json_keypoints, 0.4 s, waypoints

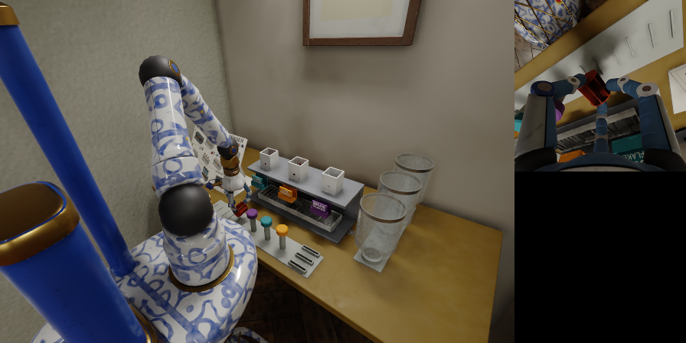R 388 194 86, 0 0 -100, 91 42 0, 38, tips 0 -31 146, 16 9 142, -25 18 146. Base. Camera -167 -394 716, 65 55 -52, 60 -79 -8
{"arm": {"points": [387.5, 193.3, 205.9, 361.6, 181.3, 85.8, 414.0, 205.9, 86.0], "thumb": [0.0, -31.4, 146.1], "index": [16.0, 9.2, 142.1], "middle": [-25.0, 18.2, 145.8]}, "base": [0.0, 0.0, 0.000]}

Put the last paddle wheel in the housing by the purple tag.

{"arm": {"points": [423.3, 157.3, 281.7, 406.9, 148.1, 161.2, 446.2, 166.6, 162.3], "thumb": [0.0, -21.2, 143.1], "index": [15.5, 8.8, 142.0], "middle": [-16.9, 4.8, 141.7]}, "base": [-0.1, -0.1, 0.000]}
